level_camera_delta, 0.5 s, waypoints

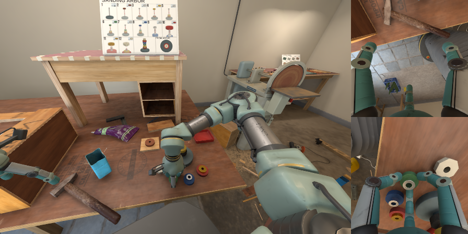R -9 524 295, 0 100 0, -3 0 100, 36, tips 0 -26 146, 23 13 146, -22 13 146. L -401 315 135, 0 100 0, 91 0 42, 142, tips 0 82 147, 71 -41 147, -71 -41 147. Base. Head -25 33. Camera 1300, 0 55 84, 100 0 0

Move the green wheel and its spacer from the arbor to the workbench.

R500494500500500501505t500497500i502501500m497501500 L501500500500500500500 B500500501
